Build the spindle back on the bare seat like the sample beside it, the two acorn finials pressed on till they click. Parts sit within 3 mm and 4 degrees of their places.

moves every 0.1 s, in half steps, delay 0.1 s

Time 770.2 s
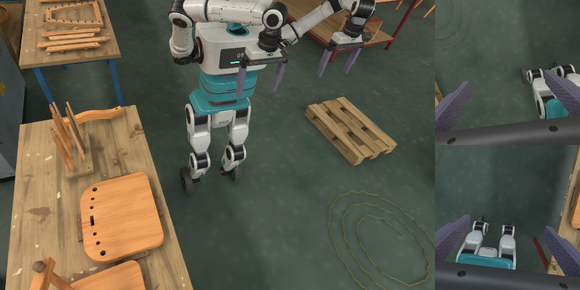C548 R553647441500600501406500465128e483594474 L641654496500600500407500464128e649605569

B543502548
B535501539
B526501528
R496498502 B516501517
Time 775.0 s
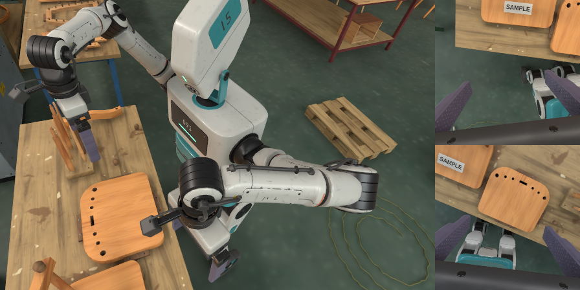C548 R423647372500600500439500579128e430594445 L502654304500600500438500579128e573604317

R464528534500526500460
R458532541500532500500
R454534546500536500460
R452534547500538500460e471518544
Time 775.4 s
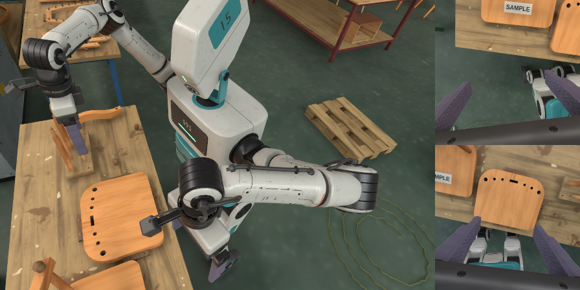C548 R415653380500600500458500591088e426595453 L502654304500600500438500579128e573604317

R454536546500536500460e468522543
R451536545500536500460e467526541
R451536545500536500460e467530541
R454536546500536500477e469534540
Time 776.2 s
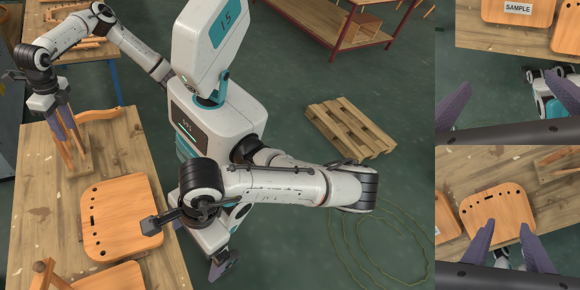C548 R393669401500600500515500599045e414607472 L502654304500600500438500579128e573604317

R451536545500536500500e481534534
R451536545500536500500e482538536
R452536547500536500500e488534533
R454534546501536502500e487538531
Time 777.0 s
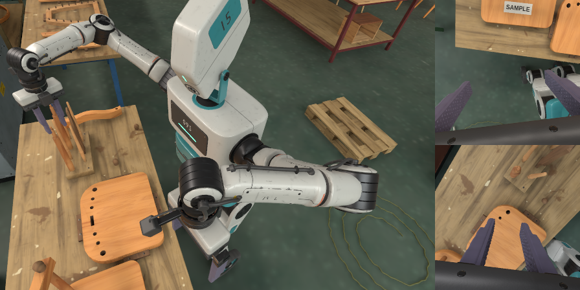C548 R372686422501600500566500575045e407623487 L502654304500600500438500579128e573604317

R454534546501536502500
R452534547500536500500e494534519
R453536544500536500500e493536517
R456534542501532502500e497520513
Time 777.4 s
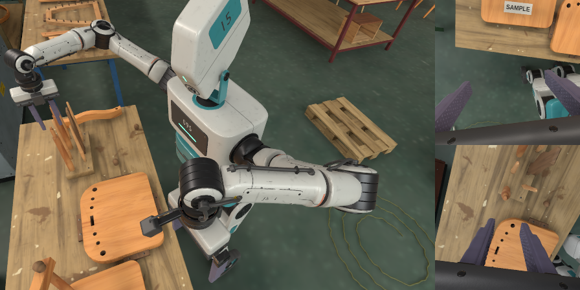C548 R362694432501600500585500553045e405630492 L502654304500600500438500579128e573605317

R467524532501526502500e499510507
R478516523500518500500
R488508511500510500500
hold
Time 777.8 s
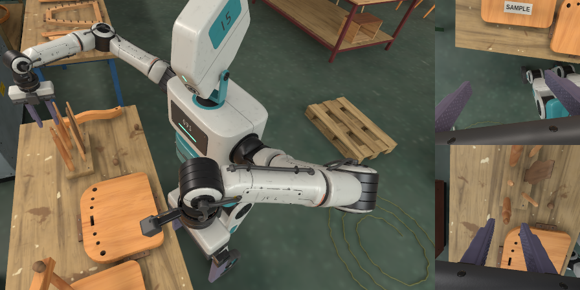C548 R355698438501600500593500537045e405633494 L502654304500600500438500579128e573604317

R500500500
hold
R500504500
R500528500
R499558498e494530505
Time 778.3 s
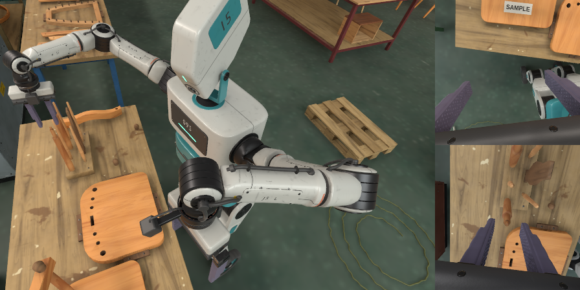C548 R355699438500600500593500537045e405634494 L502654304500600500438500579128e573604317

R501578497
R499584498500498500500
R501574497
R502556499
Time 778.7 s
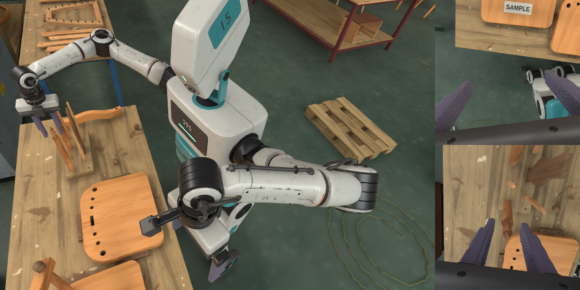C548 R355715438500600500593499537045e403640494 L502654304500600500438500579128e573604317

R500530500
hold
hold
R500498500501500502460
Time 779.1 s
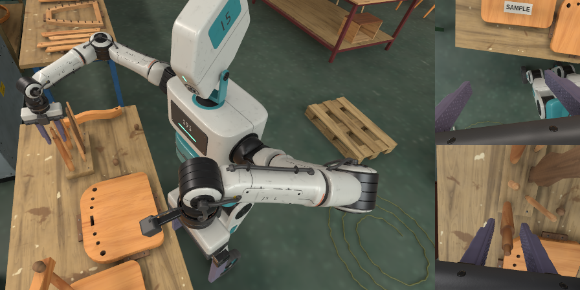C548 R355722438500600500593500538045e403643494 L502654304500600500438500579128e573604317

R500500500501500502460
R500500500500500500460
hold
hold
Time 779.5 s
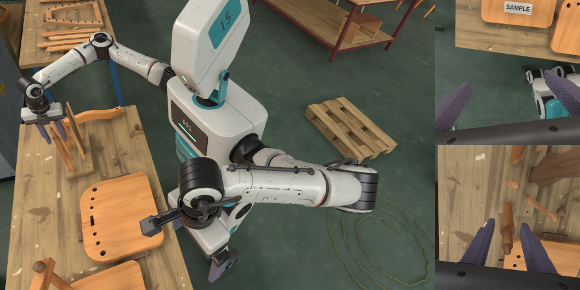C548 R355722438500600501593500538045e403643494 L502654304500600500438500579128e573604317

R500500500500500500476
R500496500
R500474500
R502448499
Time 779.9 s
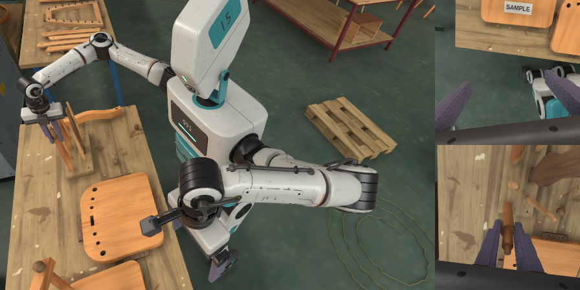C548 R355722438500600501593500538022e403643494 L502654304500600500438500579128e573604317

R508442494
R520450486
R542472467
R562494450e500486491
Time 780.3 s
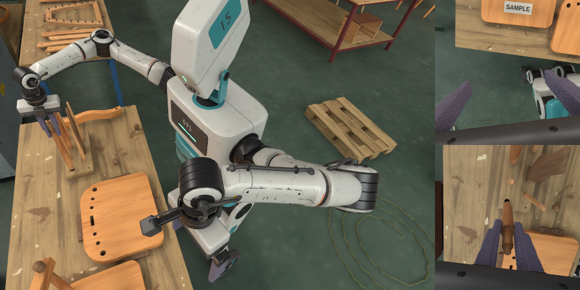C548 R357711436500600500593500538022e404640495 L502654304500600500438500579128e573604317

R576506439e496486484
R584508435e494488480
R584508432e493486472
R580508437e492486466
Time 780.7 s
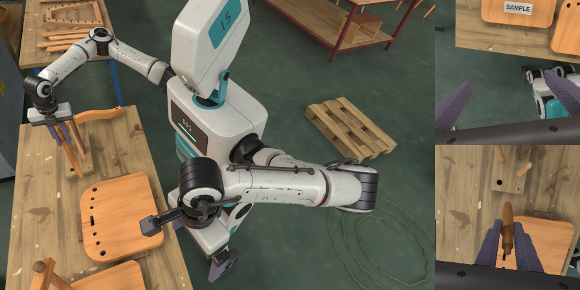C548 R373711424499600501593500538022e403637492 L502654304500600500438500579128e573604317

R564506449e494488470
R544504467
R521502485
R507500496
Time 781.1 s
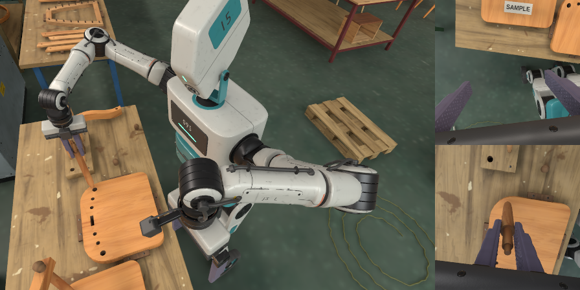C548 R387712413499600501593500538022e402634485 L502654304500600500438500579128e573604317

hold
hold
R498506501
R498514501
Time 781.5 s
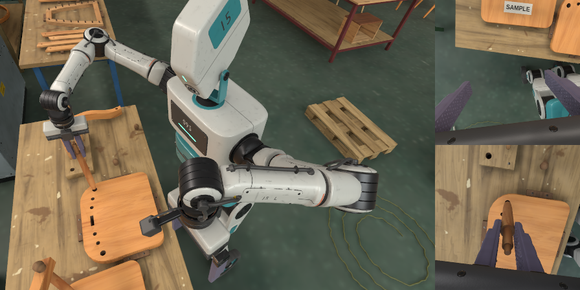C548 R388712412500600501593500538022e401634485 L502654304500600500438500579128e573604317

R498520501
R500522500
R500526500
R500530500
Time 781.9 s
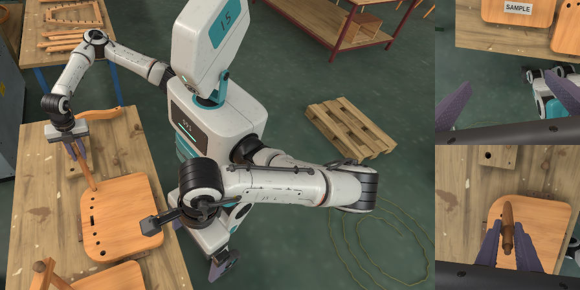C548 R388717412500600501593500538022e401636485 L502654304500600500438500579128e573604317

R500530500
R500526500
R500516500
hold
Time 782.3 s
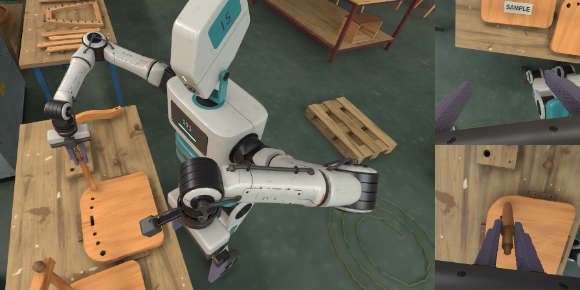C548 R388723412500600501593500538022e400638484 L502654304500600500438500579128e573604317

hold
hold
R500504500500500500518
R500500500500500500522
hold
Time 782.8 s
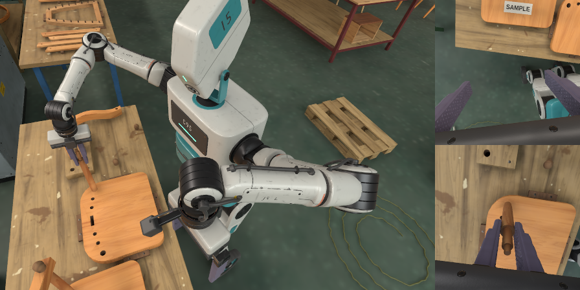C548 R388723412500600501593500538022e400638484 L502654304500600500438500579128e573604317

hold
hold
hold
hold
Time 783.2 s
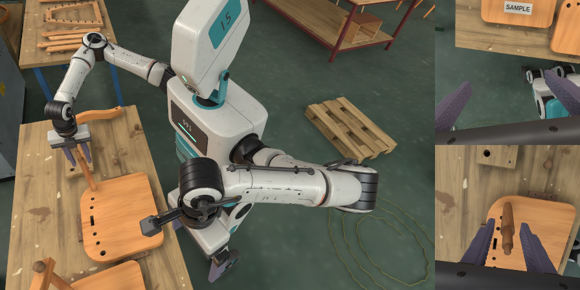C548 R388723412500600501593500538044e400638484 L502654304500600500438500579128e573604317

R500494500
R500472500
R500444500
R499418503e512468510
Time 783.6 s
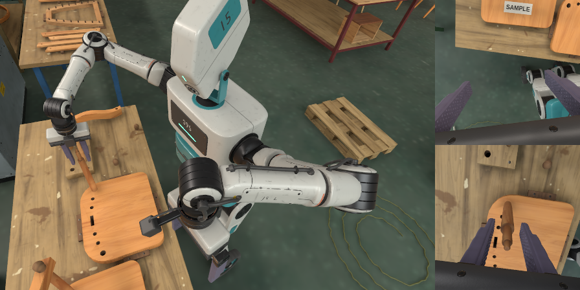C548 R388718412500600501593500538044e400637484 L502654304500600500438500579128e573604317

R496404509500500500486e515464512
R484416526
R473440548
R458468571
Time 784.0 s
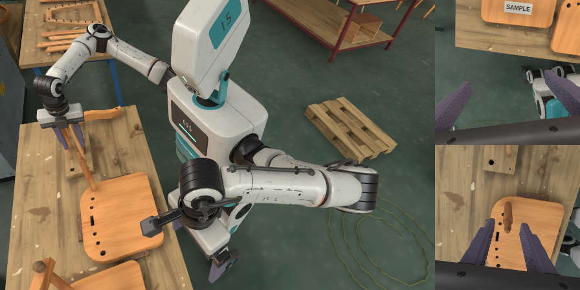C548 R385700416499600500593500538043e403631488 L502654304500600500438500579128e573604317

R446490588
R443502596500502500500
R445510595e520530553
R449528589e522526547
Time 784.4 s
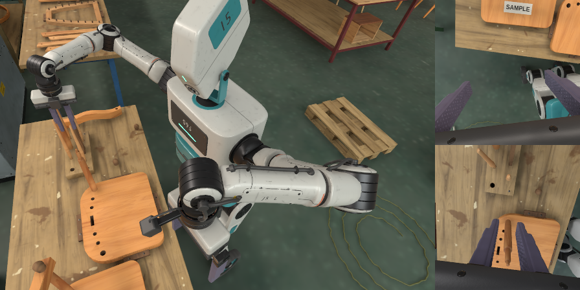C548 R374698436500600499593500537030e407637501 L502654304500600500438500579128e573604317

R457546578
R470550556
R483542533
R495522516
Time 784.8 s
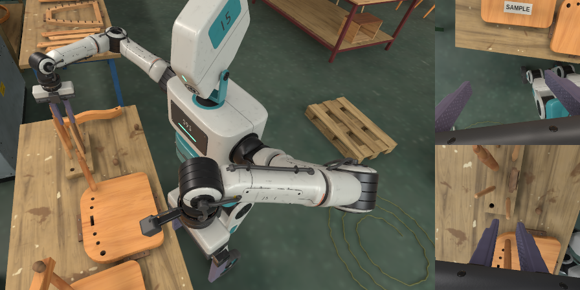C548 R366707451500600500593500537030e411643510 L502654304500600500438500579128e573604317

R499506503
hold
R500500500
hold
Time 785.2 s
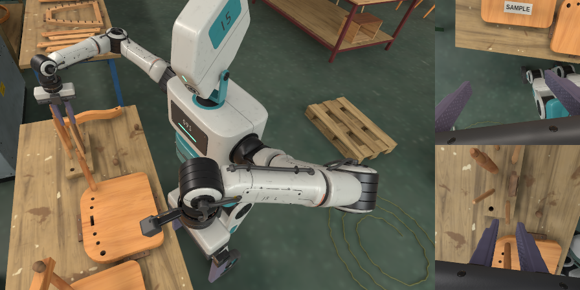C548 R365709452500600500593500537030e412645511 L502654304500600500438500579128e573604317

R500510500
R500534500
R500558500
R499574498502500499500
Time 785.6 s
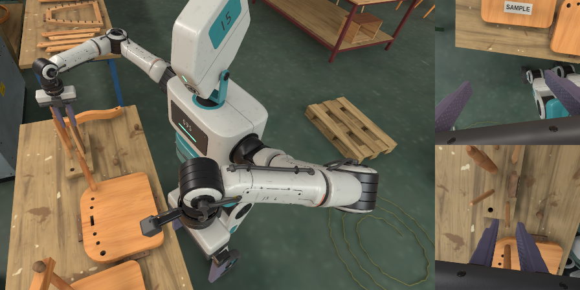C548 R365714452500600500593500537030e412645511 L502654304500600500438500579128e573604317

R500576500
R500564500
R502544499
R500520500
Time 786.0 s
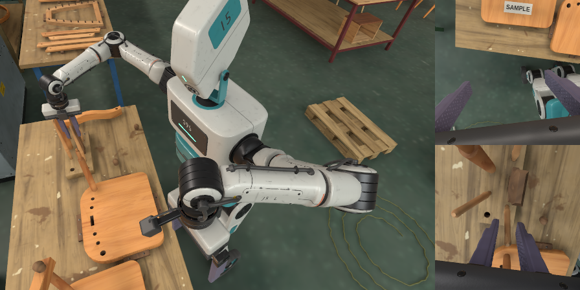C548 R365729452500600501593499537030e410648510 L502654304500600500438500579128e573604317

hold
hold
R500498500500500500470
hold
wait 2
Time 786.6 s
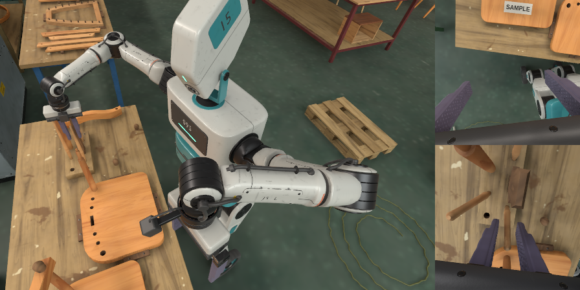C548 R365730452500600501593499537030e410649510 L502654304500600500438500579128e573604317

hold
hold
hold
hold
R500490500
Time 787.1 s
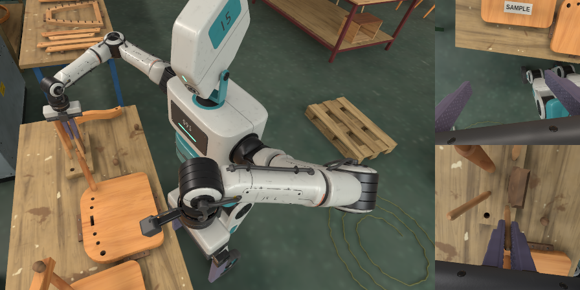C548 R365730452500600501593499537010e410649509 L502654304500600500438500579128e573604317

R500468500
R500448496
R503444487
R507454470
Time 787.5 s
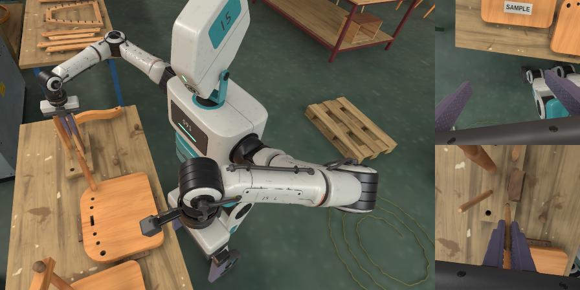C548 R365722451500600501593500537010e411648510 L502654304500600500438500579128e573604317

R514476444
R517492419
R520500402
R521500395
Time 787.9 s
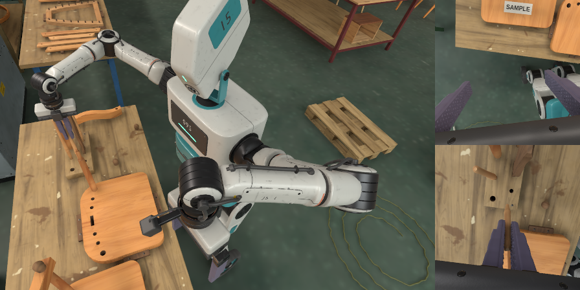C548 R369717437500600502593499537010e407644503 L502654304500600500438500579128e573604317

R522500394497500499500
R526500397e477480420
R526500397e482478417
R534504409
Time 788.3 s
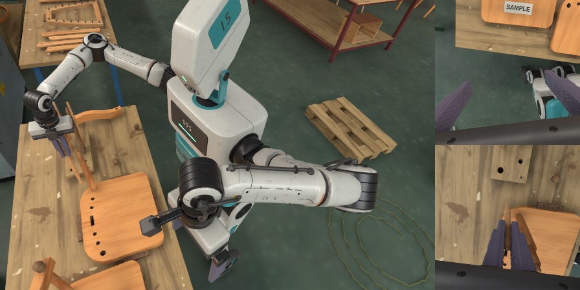C548 R374717414501600501593499537010e400639485 L502654304500600500438500579128e573604317

R552510431
R561512457
R556512483
R541510497
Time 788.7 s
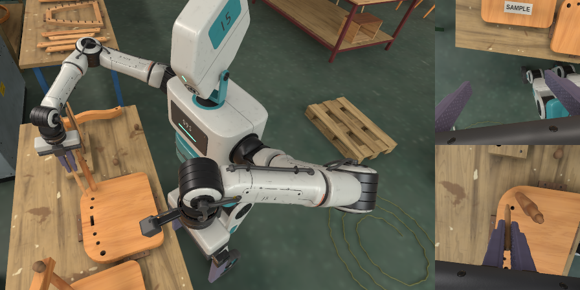C548 R385719400500600501593500537010e398637472 L502654304500600500438500579128e573604317

R519506502
hold
R500500500
hold
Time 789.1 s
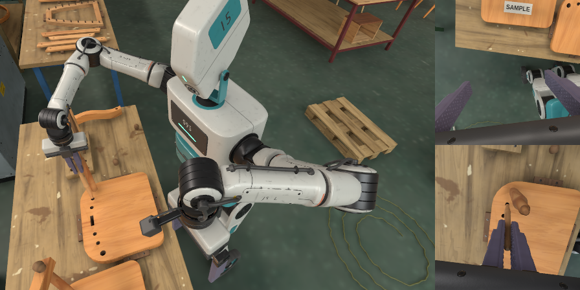C548 R389721400501600501593499537010e398637473 L502654304500600500438500579128e573604317

R500502500
R499508503
R499516503
R498524501
R500528500
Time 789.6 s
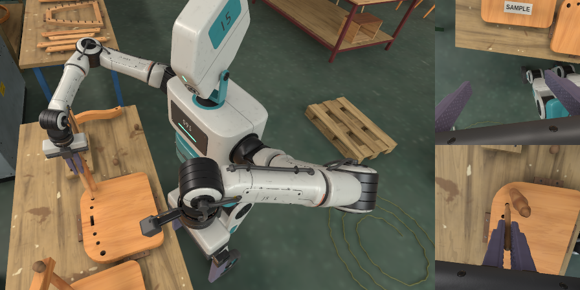C548 R389722401501600501593499537010e398638473 L502654304500600500438500579128e573604317

R500534500
R501540502
R499546503
R500544504
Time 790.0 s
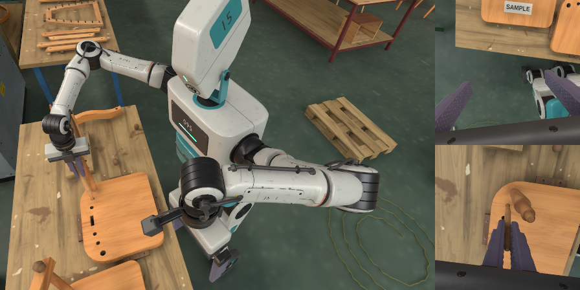C548 R389727400500600500593500537010e397640472 L502654304500600500438500579128e573604317

R500530504
R502520504
hold
hold
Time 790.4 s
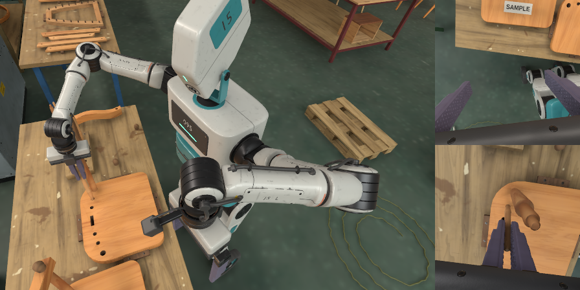C548 R389731400500600500593500537010e397642471 L502654304500600500438500579128e573604317

R500510504502500499516
R500502504502500499520e502492499
hold
R501500502
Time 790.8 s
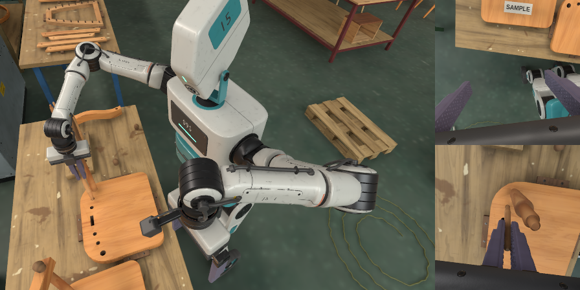C548 R389731400500600501593499537010e397641471 L502654304500600500438500579128e573605317

hold
R500494500
R500476500
R500450500
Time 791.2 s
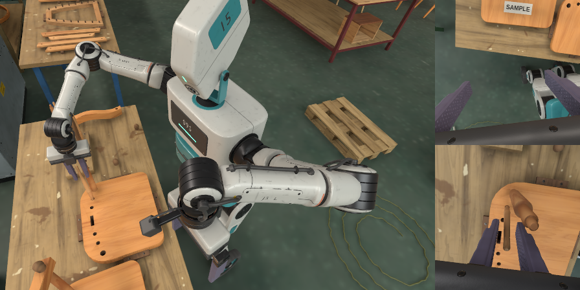C548 R389730401500600501593499537030e397641471 L502654304500600500438500579128e573605318

R500424500
R500408500
R497402504500500500500
R491406509e514462513
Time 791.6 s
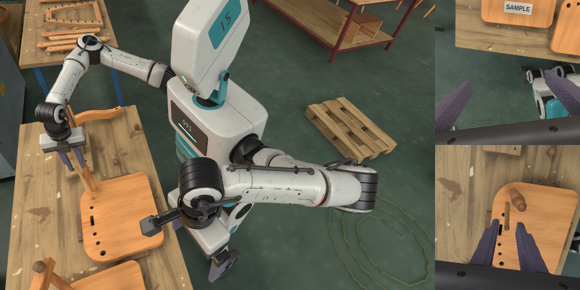C548 R389712401500600501593500537030e399635474 L502654304500600500438500579128e573605317

R480426526
R465450545
R450474564
R440492576
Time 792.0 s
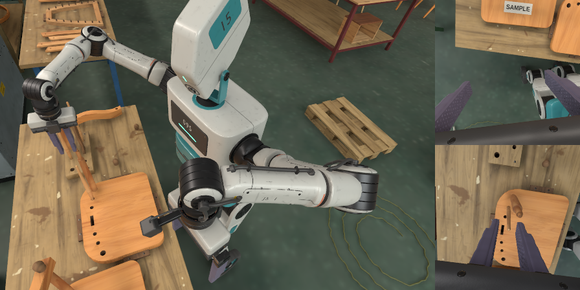C548 R383697408500600500593500537030e401630479 L502654304500600500438500579128e573604317

R435500580
R435502580
R435502580e512514541
R435502580e511510535
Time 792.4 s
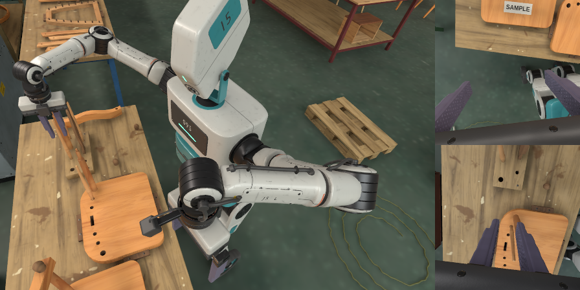C548 R369697426501600500593499537030e403635491 L502654304500600500438500579128e573604317

R434500578e510510529
R437506579501500502500
R442516576
R451528572
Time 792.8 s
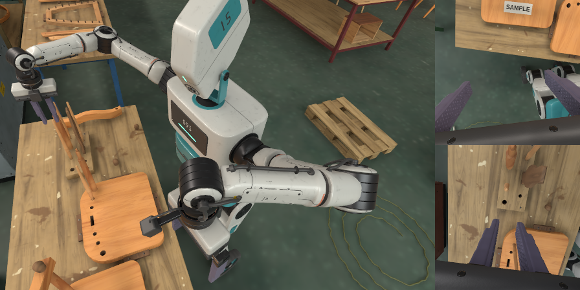C548 R355698444500600500593500537030e405638497 L502654304500600500438500579128e573604317

R467532555
R481530534
R492518515
hold
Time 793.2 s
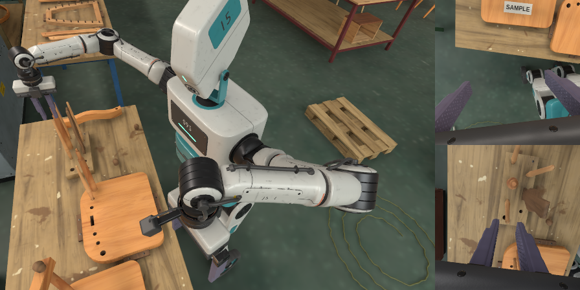C548 R348705454500600500593500537030e406641501 L502654304500600500438500579128e573604317

hold
hold
R499526498
R499554498
R500574500
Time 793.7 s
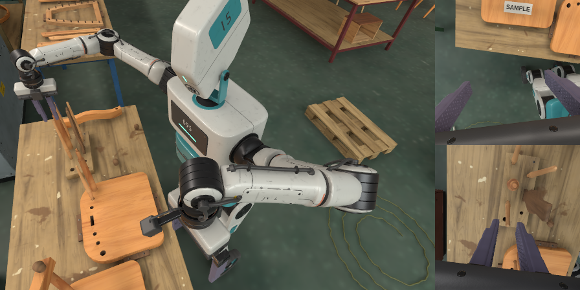C548 R348709454500600501593500537030e406642501 L502654304500600500438500579128e573604317

R500578500
R500568500e496512497
R500550500
R499526498
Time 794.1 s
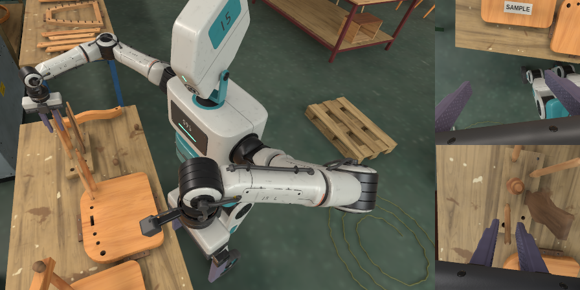C548 R348724454500600501593500537030e405646501 L502654304500600500438500579128e573604317

hold
hold
R500498500500500500470
hold
hold
